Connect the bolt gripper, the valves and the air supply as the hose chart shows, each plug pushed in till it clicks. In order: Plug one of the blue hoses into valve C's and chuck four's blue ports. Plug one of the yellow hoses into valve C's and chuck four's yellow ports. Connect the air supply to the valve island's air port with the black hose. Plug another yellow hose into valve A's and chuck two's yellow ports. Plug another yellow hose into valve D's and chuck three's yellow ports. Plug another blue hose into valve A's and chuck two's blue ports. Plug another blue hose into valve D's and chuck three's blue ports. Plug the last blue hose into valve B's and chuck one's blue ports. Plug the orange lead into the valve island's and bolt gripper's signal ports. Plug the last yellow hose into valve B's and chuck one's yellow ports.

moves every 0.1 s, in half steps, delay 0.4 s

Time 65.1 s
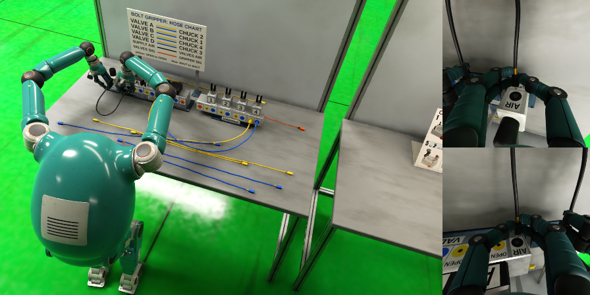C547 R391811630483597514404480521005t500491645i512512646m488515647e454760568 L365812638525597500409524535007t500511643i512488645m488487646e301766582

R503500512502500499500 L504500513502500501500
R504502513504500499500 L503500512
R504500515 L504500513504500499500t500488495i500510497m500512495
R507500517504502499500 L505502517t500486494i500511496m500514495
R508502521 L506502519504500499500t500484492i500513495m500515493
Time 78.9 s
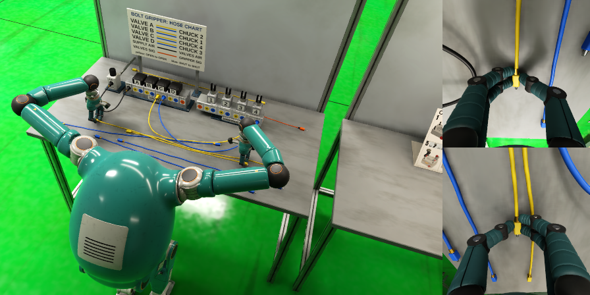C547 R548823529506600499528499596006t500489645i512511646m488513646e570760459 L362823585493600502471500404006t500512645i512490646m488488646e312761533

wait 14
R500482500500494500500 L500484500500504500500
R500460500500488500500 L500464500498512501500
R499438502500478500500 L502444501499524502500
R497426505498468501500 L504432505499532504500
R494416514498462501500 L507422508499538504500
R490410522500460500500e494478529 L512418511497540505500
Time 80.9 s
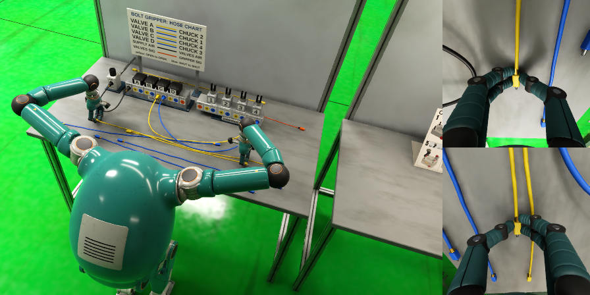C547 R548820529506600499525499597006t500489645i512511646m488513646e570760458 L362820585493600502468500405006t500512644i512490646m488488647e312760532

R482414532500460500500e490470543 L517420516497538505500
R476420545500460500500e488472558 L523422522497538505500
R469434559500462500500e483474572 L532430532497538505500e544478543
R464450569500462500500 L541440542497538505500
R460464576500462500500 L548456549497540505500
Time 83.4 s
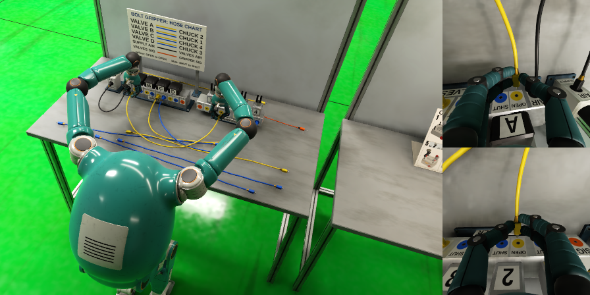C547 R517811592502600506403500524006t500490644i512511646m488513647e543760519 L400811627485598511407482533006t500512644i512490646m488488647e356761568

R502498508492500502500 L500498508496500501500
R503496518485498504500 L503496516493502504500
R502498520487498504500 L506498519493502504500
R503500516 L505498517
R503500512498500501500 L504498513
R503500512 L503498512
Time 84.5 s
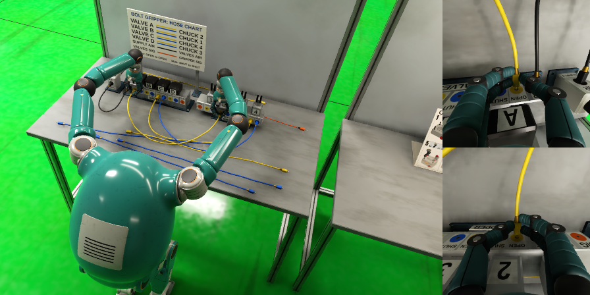C547 R518810597499600497403500523006t500490644i512511646m488513647e535762526 L401811631484598507408482535006t500512644i512490646m488488647e364762570

R506502521504500499500 L507502523
L506504521504500499500
R507504517
R502502508 L502502508501500498500
R501500502500500500500 L501500504499500498500
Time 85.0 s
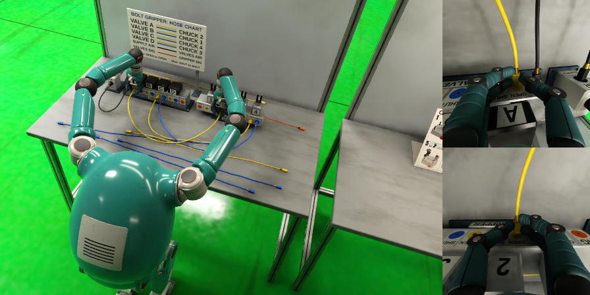C547 R519810599500600498403500522006t500490644i512511646m488513647e533762527 L402811633484598509408482534006t500512644i512490646m488488647e366762570

R499500498496500501500 L500500500498500501500
R499498496 L499500498496500501500
R499498496 L499500498
hold
hold
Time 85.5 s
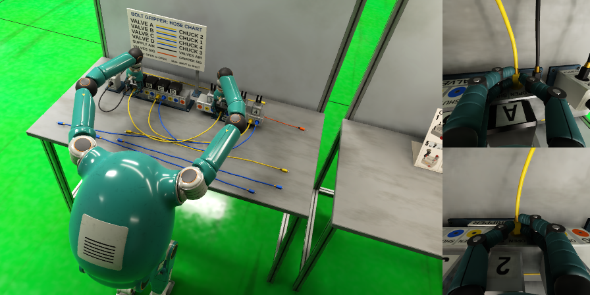C547 R519811599500600498403500522006t500490644i512511646m488513647e533762527 L402811634484598508408483534006t500512644i512490646m488488647e366762570

R499498496498500501500
hold
hold
R499498498 L500500500t500481491i500514494
Rt500512494i500491496m500489495 Lt500487494i500509496m500511495
R499496498t500500499i500500499m500498498 L500498500t500499499i500499499m500501498
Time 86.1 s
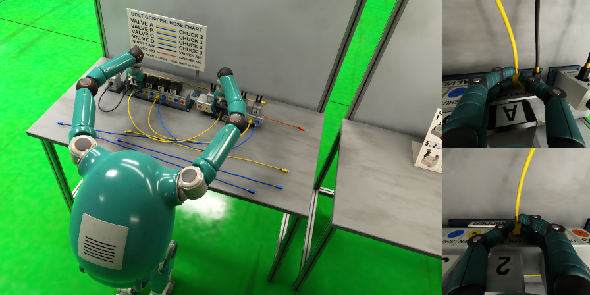C547 R519811599500600497403500523005t500490644i512511646m488513647e533762528 L402811633484599506408483535006t500512644i512490646m488488647e366762570

R499492498t500491501i500507501m500505500 L502494499t500507501i500492501m500494500
R497478490500504500500t500490501i500508500m500505500 L501486496500496500500t500509501i500491501m500493500
R498464480500512500500t500491501m500505500e513474482 L500476487502490499500t500508501m500493501
R504458463500522500500t500496500m500503500 L498470478501478498500t500504500i500497500m500497500
R515454450500530500500t500499500i500501500m500501500 L498464471501468496500t500501500
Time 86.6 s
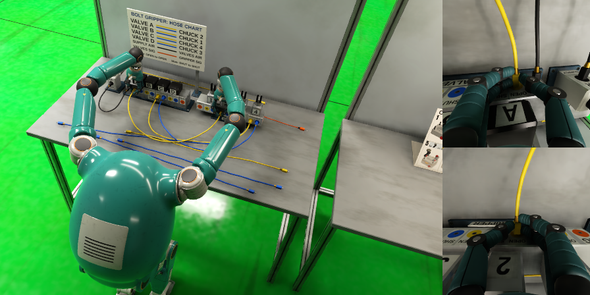C547 R519810599500600496403500523007t500489645i512512646m488514647e532762528 L402811633484599506408483535007t500512644i512489646m488487646e367762570

R532458439500536500500t500501500 L498462463501462496500t500499500
R544466431500536500500 L495466456501462498500e471476488
R553474430500536500500 L496470451501462498500
R557480431500536500500 L496474449501462496500
R560486433498536501500 L497482447501462496500
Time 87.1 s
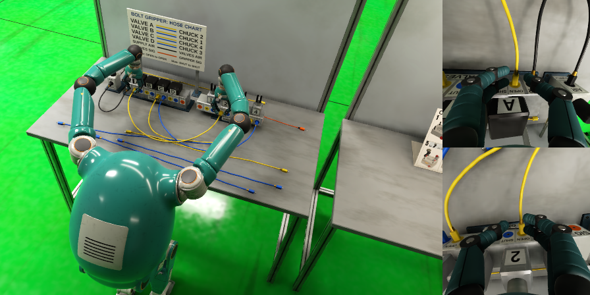C547 R520801592499600497407500537023t500479645i512519646m488520647e538756522 L402804629485599505403484520023t500521645i512481647m488481646e364759569

R562490434498536501500 L499484446501462496500
R564492435500536500500e539494432 L501486446499462496500
R567494437499536498500e534496432 L500488444499462496500
R568494439499536498500e530500437 L500492444501464496500
R568498439500536500500e527504436 L502494443501464496500
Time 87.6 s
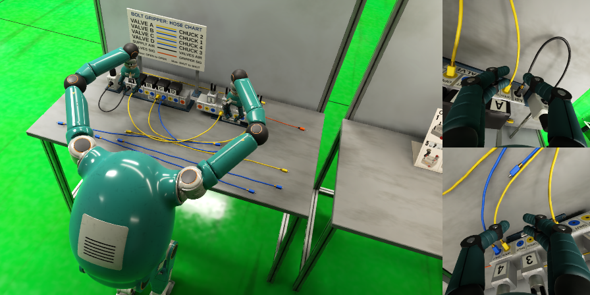C547 R536794572498600498427500568022t500480645i512519646m488520647e556753500 L401796615487599502403487481022t500520645i512481646m488481646e353754564

R568500439500536500500e523504437 L504496443501462496500
R568500441500536500500 L504496443501462496500
R568502441499534498500 L504500443499462496500
R568504441498534499500 L504504443499462496500
R569506442498536501500 L505506444501462496500
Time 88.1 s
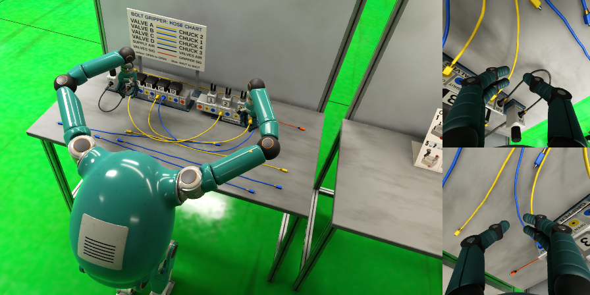C547 R554793556499600499454500589022t500480645i512519646m488520647e565754482 L402794600490600500414491449022t500520645i512481646m488481646e345752560

R571508442500536500500 L505508444501462496500e478490481
R571512442499536498500 L505512444499462496500
R571514442499536498500 L505516446501462496500
R569518444500536500500 L506524450501462498500
R566524447500536500500 L505530453501462496500
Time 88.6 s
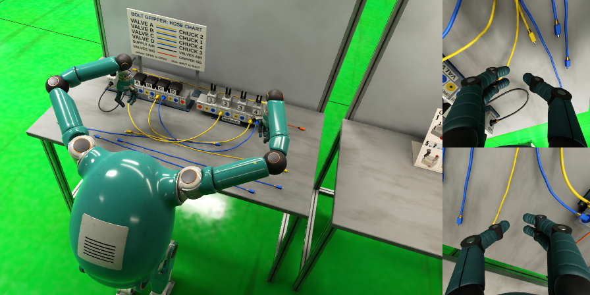C547 R571794542499600499482500598022t500480645i512519646m488520647e568756470 L403794586494600499434495425022t500520645i512481646m488481646e340752557

R559530454499536498500 L504534463499462496500
R548532463499534498500 L503534474499464496500
R531532478501528498500 L502530487501472498500
R516530489499520498500 L501522496501480498500
R505518496500510500500 L500512500
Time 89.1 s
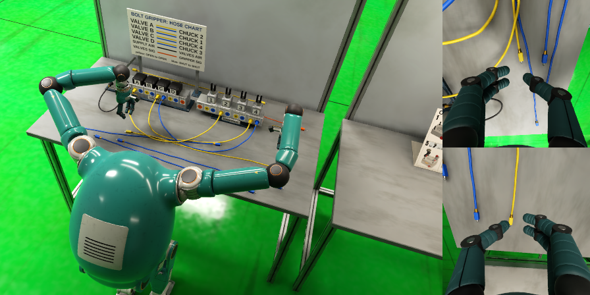C547 R590798527499600500516500599022t500480645i512519646m488520647e570759457 L405800572498600499464499407022t500520645i512481646m488481646e334751553

L500504500500496500500
hold
hold
hold
R497520503498498494500 L483518507516500497500
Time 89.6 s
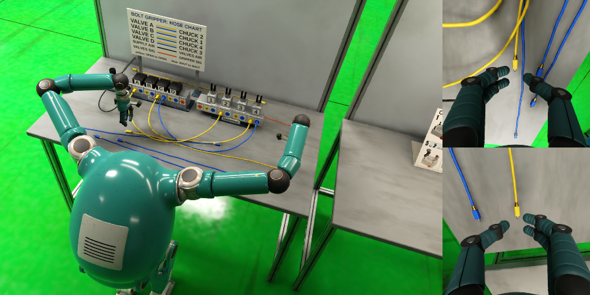C547 R598806521500600500537500593022t500480645i512519646m488520647e570760453 L405806568500600500486500401022t500520645i512481646m488481646e332753552

R493540506495494491500 L467536514530500495500
R491552505495494491500 L459548516534498494500
R492554507498496492500 L465550514532498495500
R497550503498498494500 L481544506520500496500
R501540502 L494534502
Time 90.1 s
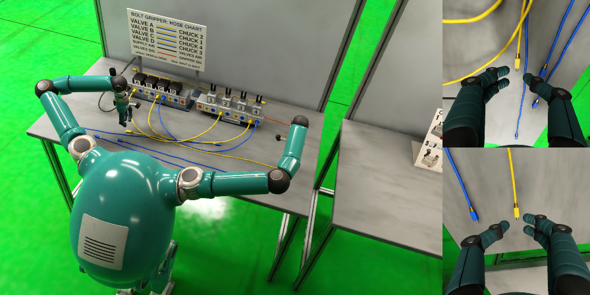C547 R598809522502600500536500593022t500480645i512519646m488520647e570760452 L403809569501600508487508401022t500520645i512481646m488481646e331753551

R500528500 L501524502
R500518500 L500516500
R500508500
L499502498
L498502494
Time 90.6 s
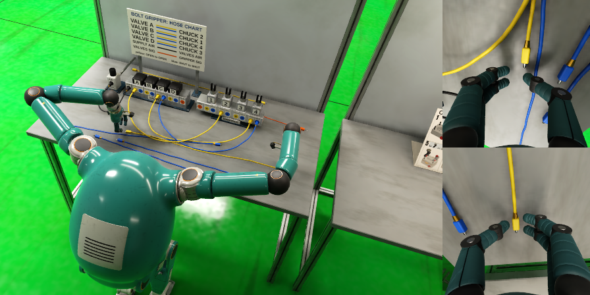C547 R596821522507600497533500594022t500480645i512519646m488520647e570761452 L397820572504597526488526404022t500520645i512481646m488481646e322758544

L499502490
L502500487
L508500485
L521500486e519490515
L531500491498500501500t500502500
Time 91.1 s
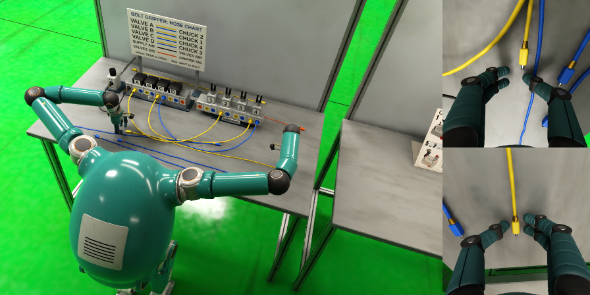C547 R596823523507600498533500594022t500480645i512519646m488520647e570761452 L397822571504597526488526404021t500519645i512481646m488481646e321758544

L537502498492500500500t500502501
L534504503482500503500
L526504505476500503500
L518506505472500504500
L509506504476500511500
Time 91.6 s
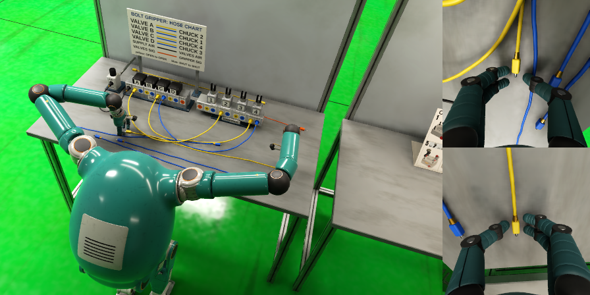C547 R596823522507600498533500594022t500480645i512519646m488520647e570761452 L402821568503597525487525404022t500520645i512481646m488481646e325757547

L505506503482500516500
R500500500 L502504501491500511500
hold
L500502500501500502500
hold
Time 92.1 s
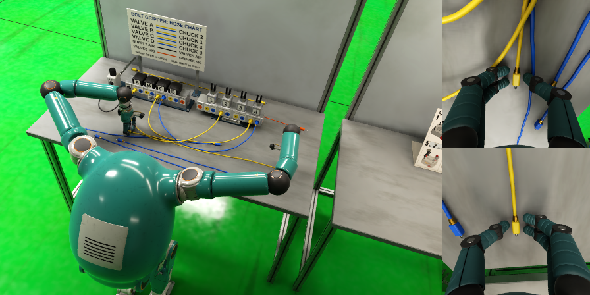C547 R596823523507600498533500594022t500480645i512519646m488520647e570761452 L407823569497600503487503401022t500520646i512481646m488481646e334757555

hold
Rt500504500i500497500m500496500 Lt500496500i500503501m500504500
R500502500t500505500i500496500m500495500 Lt500494500i500504501
Rt500505500i500496500m500495500 Lm500504500
Rt500505500i500496500m500495500 Lt500494500i500505500m500504500
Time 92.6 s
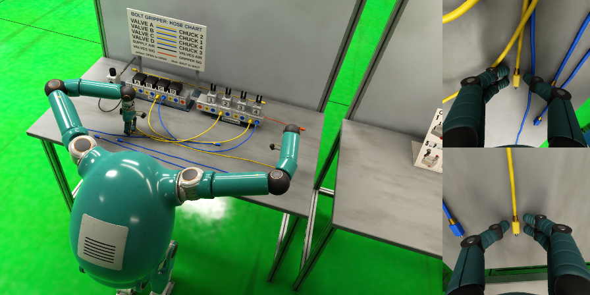C547 R596823523507600498533500594022t500480645i512519646m488520647e570761452 L407823569493600501487500401022t500520646i512481646m488481646e338757558

Rt500505500i500496500m500495500 L498504499t500494500i500506500m500504501
Rt500502500i500496500m500495500 Lt500497500i500506500m500502500
Rt500499500i500496501m500500499 Lt500500499i500505500m500500499
Ri500496500m500500499 Lt500494497i500504498m500506498
Rt500509496i500496498m500493497 Lt500485494i500510496m500512496
